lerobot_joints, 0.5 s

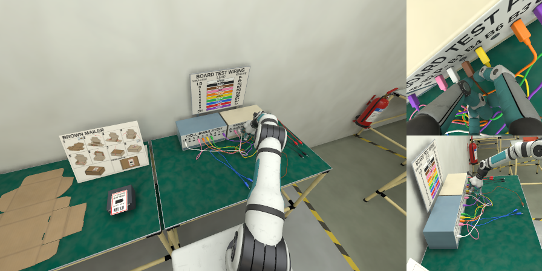R joints 36 71 49 29 38 123, 764 -423 934, 50 1 -87, -87 -1 -50, 39, tips 0 28 100, 10 -2 142, 16 22 109, -16 22 108, -10 -2 143. Torso joints 780. Base. Camera 22 157 1732, 69 -24 -68, -32 -95 0
{"j1.pos": 36.3, "j2.pos": 71.1, "j3.pos": 49.2, "j4.pos": 29.1, "j5.pos": 38.4, "j6.pos": 123.4, "grip.pos": 25, "thumb_x.pos": 0.0, "thumb_y.pos": 27.9, "thumb_z.pos": 99.9, "index_x.pos": 10.0, "index_y.pos": -2.0, "index_z.pos": 142.1, "middle_x.pos": 16.1, "middle_y.pos": 22.2, "middle_z.pos": 108.6, "ring_x.pos": -16.0, "ring_y.pos": 22.1, "ring_z.pos": 108.2, "little_x.pos": -9.9, "little_y.pos": -2.1, "little_z.pos": 142.7, "t1.pos": 779.6, "forward.pos": 0.0, "left.pos": 0.0, "turn_left.pos": 0.0}

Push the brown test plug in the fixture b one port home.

{"j1.pos": 35.8, "j2.pos": 73.2, "j3.pos": 45.1, "j4.pos": 27.6, "j5.pos": 40.1, "j6.pos": 125.7, "grip.pos": 25, "thumb_x.pos": 0.0, "thumb_y.pos": 28.5, "thumb_z.pos": 99.8, "index_x.pos": -2.1, "index_y.pos": -0.4, "index_z.pos": 134.1, "middle_x.pos": 15.7, "middle_y.pos": 22.2, "middle_z.pos": 109.0, "ring_x.pos": -15.6, "ring_y.pos": 22.2, "ring_z.pos": 107.8, "little_x.pos": 0.7, "little_y.pos": 0.2, "little_z.pos": 136.2, "t1.pos": 779.6, "forward.pos": 0.1, "left.pos": 0.0, "turn_left.pos": 0.0}
